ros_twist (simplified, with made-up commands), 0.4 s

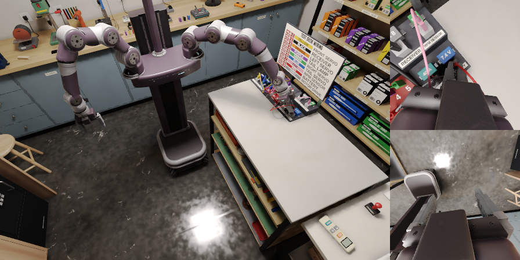R 237 -500 120, 0 0 -100, 0 -100 0, 94. L 538 605 56, 42 35 -84, 64 -77 0, 10. Base. Camera 1163 -175 978, -61 17 -78, 36 93 -8

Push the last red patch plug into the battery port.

right_twist: {linear: {x: -0.001, y: -0.001, z: 0.000}, angular: {x: 0.00, y: 0.00, z: 0.00}}
right_gripper: {position: 0.094}
left_twist: {linear: {x: 0.001, y: 0.000, z: -0.016}, angular: {x: 0.00, y: 0.00, z: 0.00}}
left_gripper: {position: 0.000}
cmd_vel: {linear: {x: 0.000, y: 0.000}, angular: {z: 0.000}}
